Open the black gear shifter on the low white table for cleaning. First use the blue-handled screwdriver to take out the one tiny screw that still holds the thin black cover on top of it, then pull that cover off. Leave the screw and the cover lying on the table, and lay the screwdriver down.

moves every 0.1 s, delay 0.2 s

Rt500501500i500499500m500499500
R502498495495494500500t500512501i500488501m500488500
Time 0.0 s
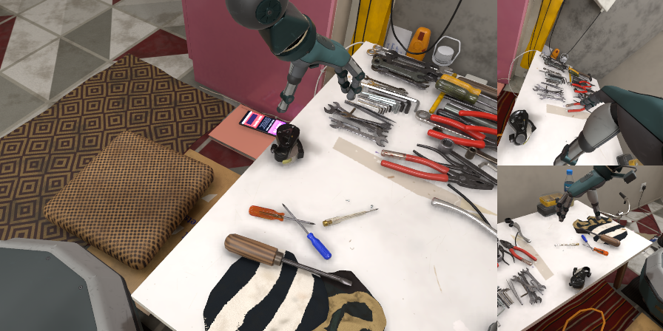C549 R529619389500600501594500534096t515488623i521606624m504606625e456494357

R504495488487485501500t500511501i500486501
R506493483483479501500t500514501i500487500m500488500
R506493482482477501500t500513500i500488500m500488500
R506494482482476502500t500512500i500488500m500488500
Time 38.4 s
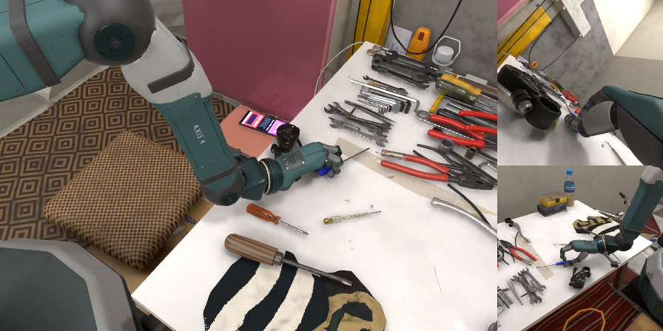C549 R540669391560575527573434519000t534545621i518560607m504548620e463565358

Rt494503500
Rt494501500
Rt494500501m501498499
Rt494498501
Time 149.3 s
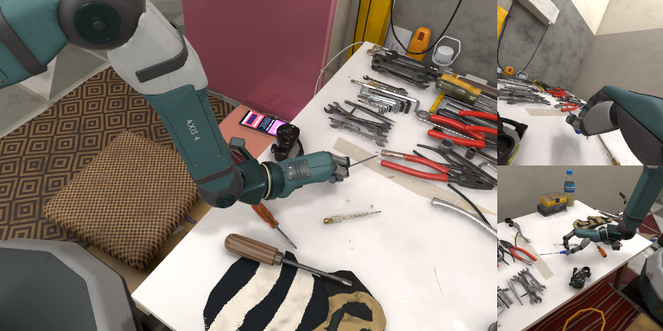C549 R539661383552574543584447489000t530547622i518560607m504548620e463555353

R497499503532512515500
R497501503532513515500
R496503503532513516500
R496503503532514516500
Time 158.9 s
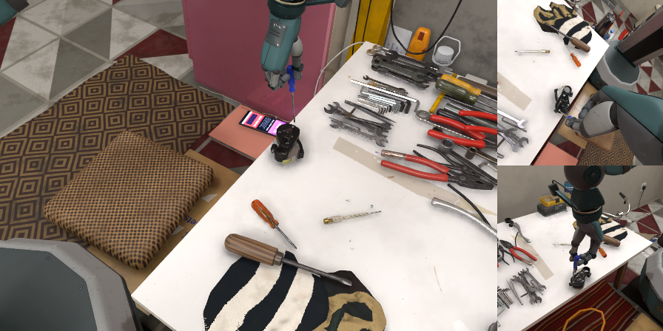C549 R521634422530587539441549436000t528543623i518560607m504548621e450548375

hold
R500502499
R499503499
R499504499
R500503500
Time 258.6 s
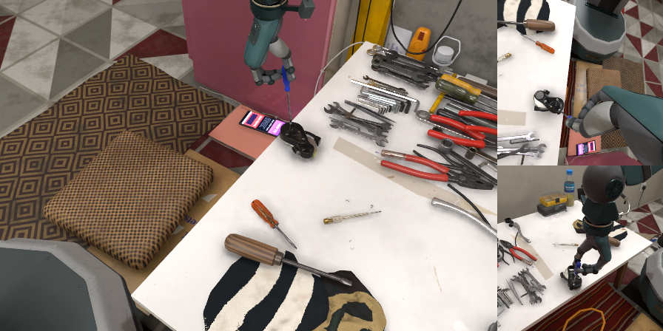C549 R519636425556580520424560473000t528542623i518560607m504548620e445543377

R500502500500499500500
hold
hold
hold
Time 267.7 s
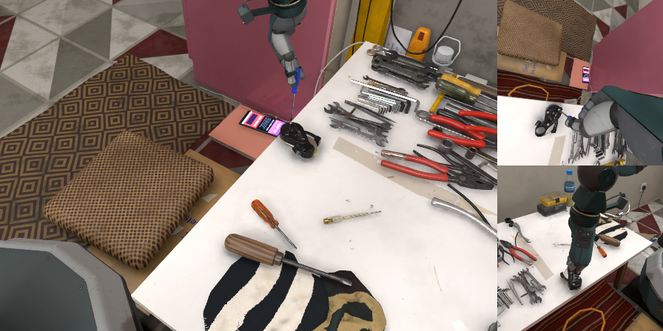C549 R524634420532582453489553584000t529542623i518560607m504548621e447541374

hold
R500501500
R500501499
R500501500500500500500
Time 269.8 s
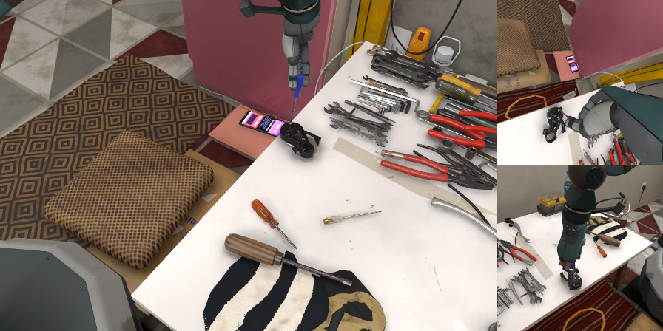C549 R526635418511586450516548586000t528542624i518560607m504548620e449545373

hold
R500501500
hold
R500502500
R500503500
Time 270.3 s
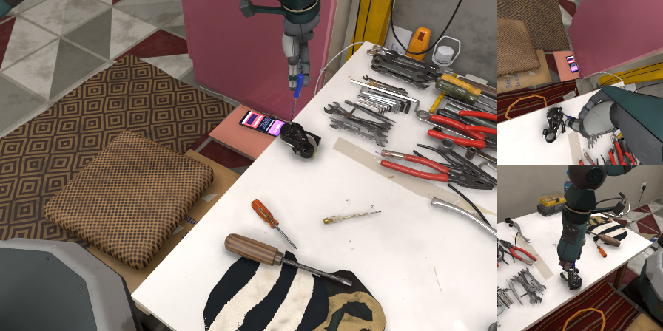C549 R526635418511586450516548586000t528542623i518560607m504548621e449545373

hold
hold
hold
hold
hold
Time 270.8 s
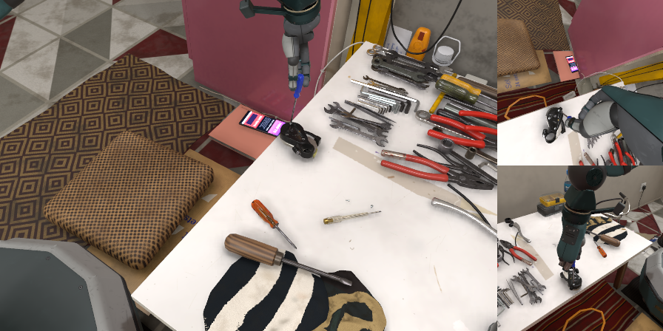C549 R526635418511586450517548586000t528542624i518560607m504548620e450545373

R498502501499492499500
R496502503497483497500
R495502504497479497500
R495502504496479497500
R495502504496479497500
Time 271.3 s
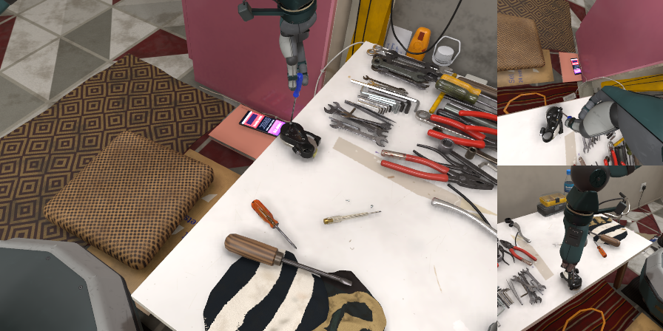C549 R525635419521585451504549587000t528541624i518560607m504548620e449544373

R495503503496479498500
R496503503496479498500
R496503503496479498500
R495502503496479498500
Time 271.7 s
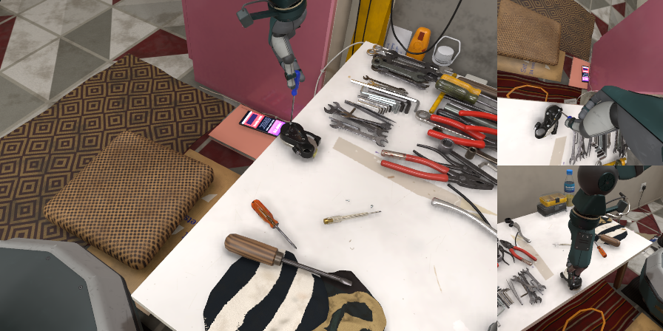C549 R524635420538581455481554582000t528541624i518560607m504548620e447542374

R495503503495479499500
R495503503495479499500
R496503502495479499500
R496503502495479500500
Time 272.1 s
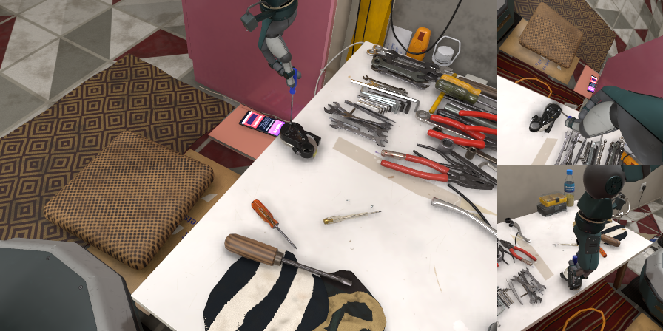C549 R523635422552577464459560569000t528542624i518560607m504548620e445541375

R496503502495479500500
R497503501495479500500
R497503501495479501500
R497503501495480501500
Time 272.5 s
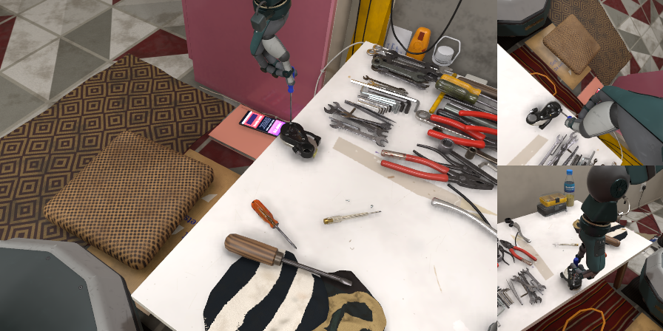C549 R522636424562575476442564550000t528542624i518560607m504548620e444540376

R497503501495480501500
R497502500495480502500
R498502500495480502500
R499502500496480502500
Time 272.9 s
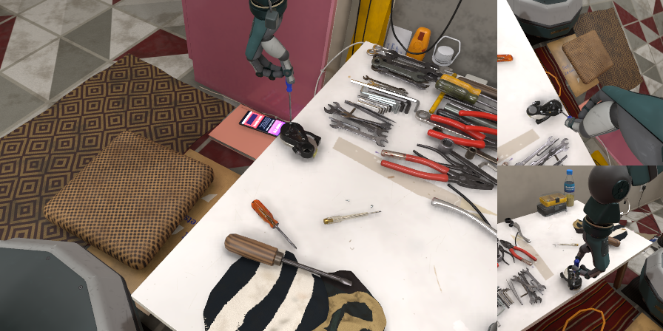C549 R521636425566574490430566527000t528542624i518560607m504548620e444540376

R499502500496480502500
R499502500496480503500
R499501499496480503500
R500500499496481503500
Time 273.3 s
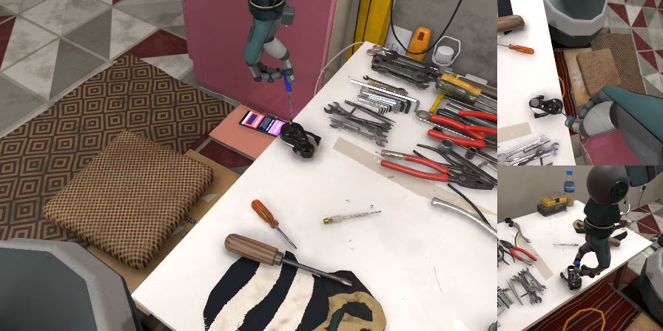C549 R520636425565576504424565501000t528542623i518560607m504548621e444541377

R500500499497481504500
R501500499497481504500
R501500499497483504500
R501500499499489502500
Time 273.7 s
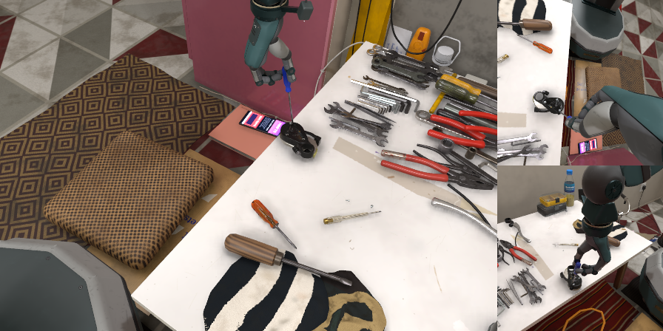C549 R520637425557580518424560476000t528542623i518560607m504548621e445543377

hold
hold
hold
R500498500
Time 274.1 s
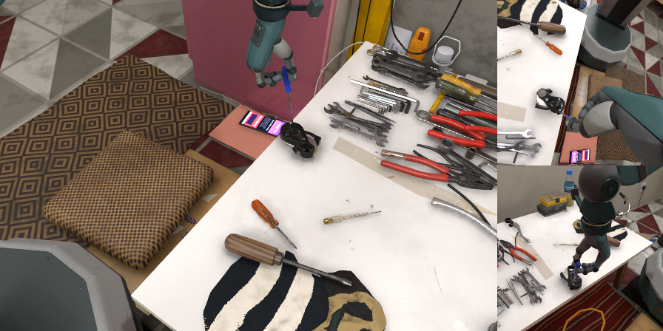C549 R520637425552582524426558465000t528542623i518560607m504548621e446544377

R500496500
R500495500
R500495500500503500500
R499497501502518497500
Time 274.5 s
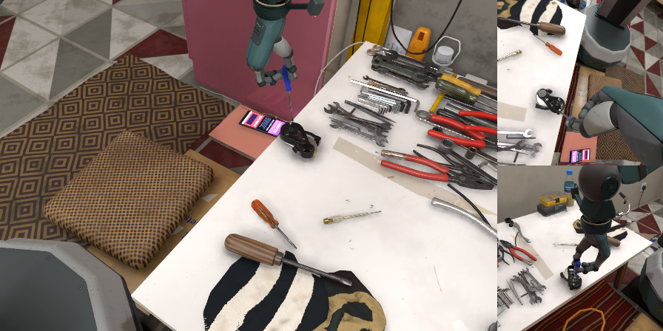C549 R520635425553582524426558465000t528542623i518560607m504549621e446544377

R499499502505534494500
R500500502508543493500
R502499501509545494500
R504499499510546496500
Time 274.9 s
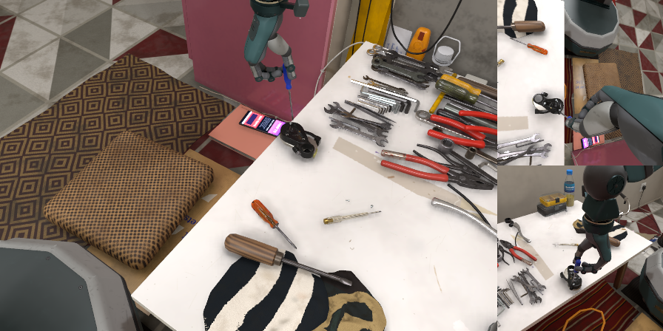C549 R520634425562578508423563493000t528542623i518560607m504549621e445541376

R506499498510547497500
R507498497511548499500
R507498496511548501500
R509498494510548502500
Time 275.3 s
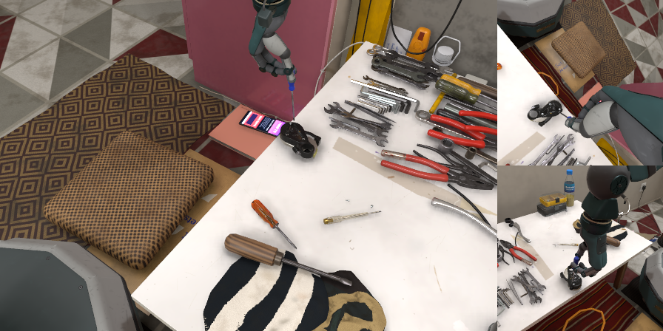C549 R522634423561575475442564550000t528542623i518560607m504549621e444540376

R510499493510548504500
R510499492509548505500
R509500492508545506500
R506501494505529504500
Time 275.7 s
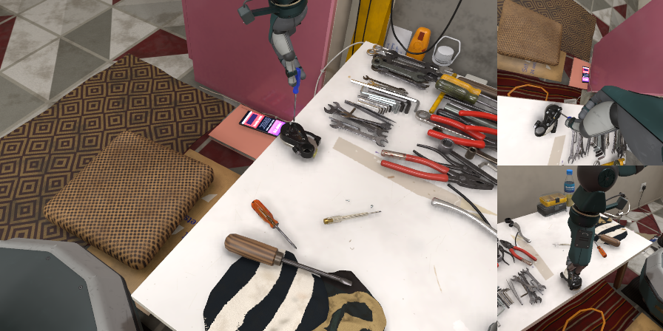C549 R525634420532582453489553584000t528542623i518560607m504549621e447542374

R501502498502511502500
R500501500
hold
hold
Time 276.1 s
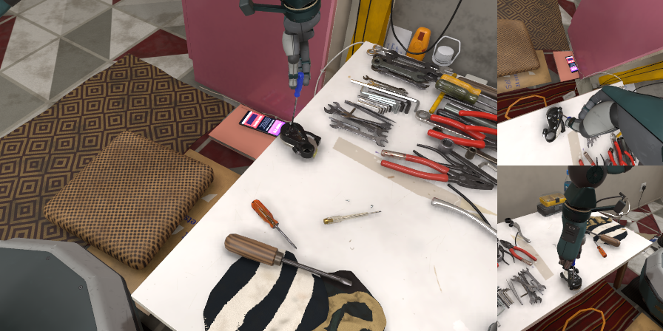C549 R526634418510586450517548586000t528542623i518560607m504549621e449545373

R500501500500500500500
hold
R500501500
R500501500
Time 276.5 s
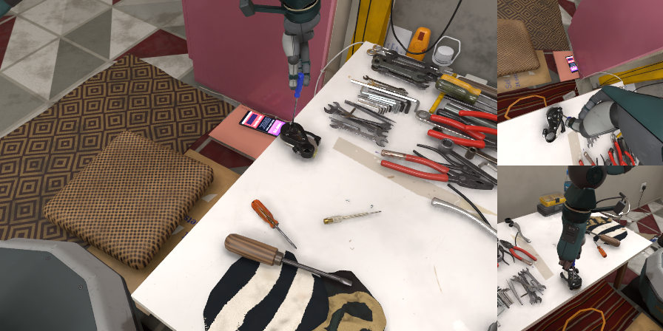C549 R526635418511586450517548586000t528542623i518560607m504549621e449545373

R500502500
R500502500
R500502500
hold
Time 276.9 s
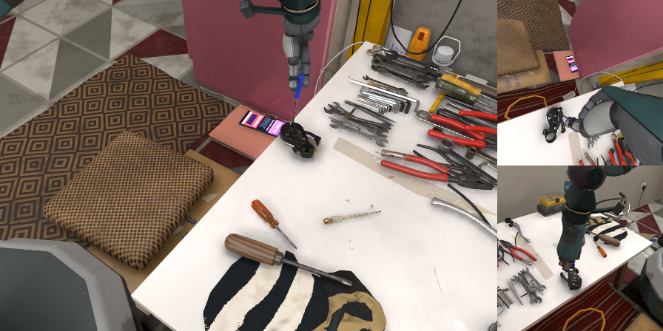C549 R526635418511586450517548586000t528542623i518560607m504549621e449545373

hold
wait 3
R500488497501502499500
R502478493503505497500
R504481489506510495500
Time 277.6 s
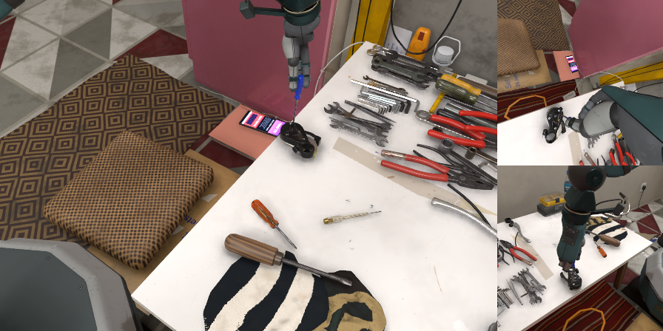C549 R526635418511586450517548586000t528542623i518560607m504549621e450545373

R504493485508513493500
R504499483509514493500
R504499483509514493500
R504501484510514493500
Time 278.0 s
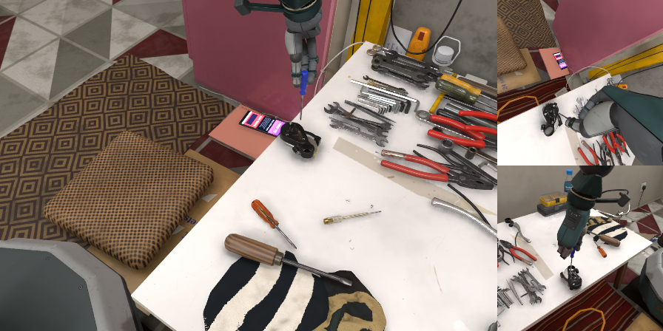C549 R527630413511589457533538586000t528542623i518560607m504549621e447536368

R504501484511514492500
R503502483511514492500
R503504483511513493500
R503505484511513493500
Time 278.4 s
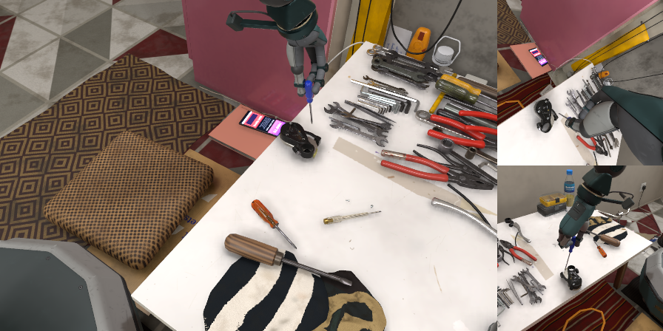C549 R529630406513594468554520581000t528542623i518560607m504549621e444528363

R503505484511513493500
R502506484512512493500
R502507484512512492500
R502509484512512492500
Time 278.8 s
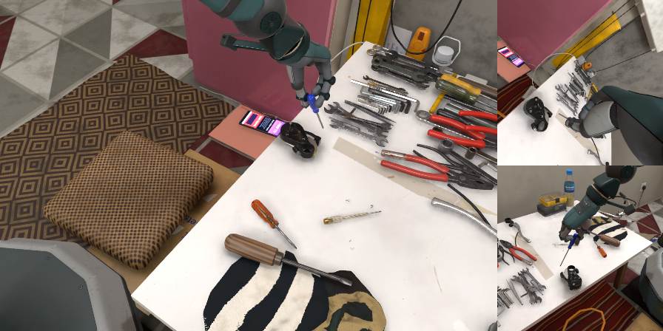C549 R530632400518596481570501571000t528542623i518560607m504549621e442524358

R502510485512511492500
R503512485513511492500
R503514485513511492500
R503515486513510492500
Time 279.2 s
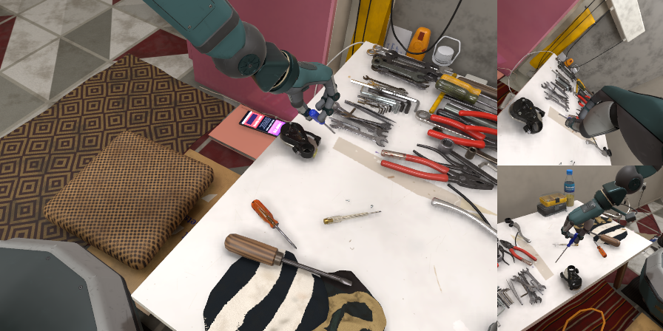C549 R531636394527596495580481557000t528542624i518560607m504549621e443523355

R503517486514509492500
R503519486514509492500
R503521487514508491500
R503523488515508491500
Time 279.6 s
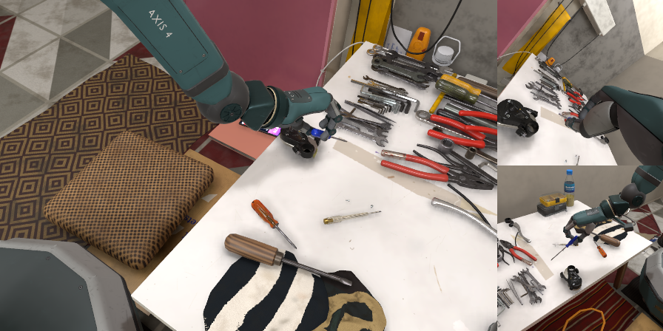C549 R533642389538592509584462539000t528542624i518560607m504549621e448528354

R503524489515507491500
R503526490515506491500
R503527491515506492500
R502527493512504493500
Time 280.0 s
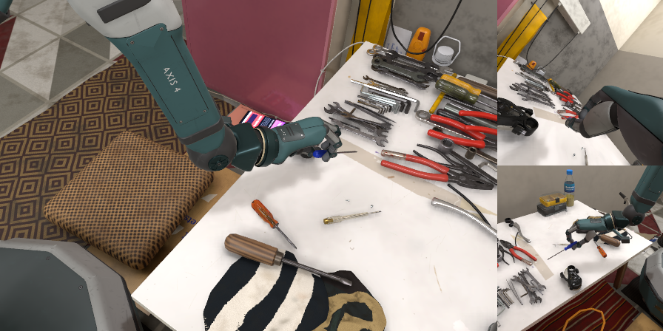C549 R535651385551583523581445520000t528542624i518560607m504549621e455539354

R501523496509503495500
R500519497506502496500
R500515498504501497500
R500511499
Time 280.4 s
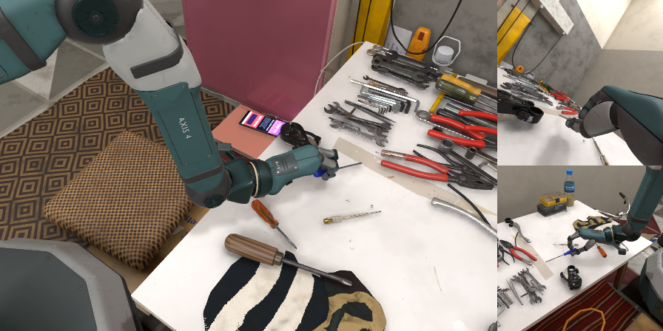C549 R536662383559574532577436506000t527542624i518560607m504549621e462555354

R500508499501500499500
R499507499
R499507500
R500506500
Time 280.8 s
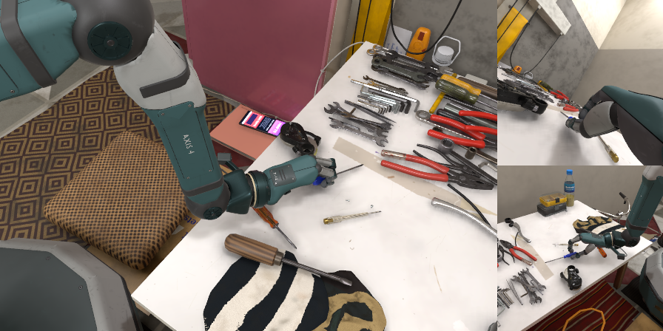C549 R535666383561571534575434503000t527542623i518560607m504549621e464562355

R500506500
R500504499500500501500
hold
hold
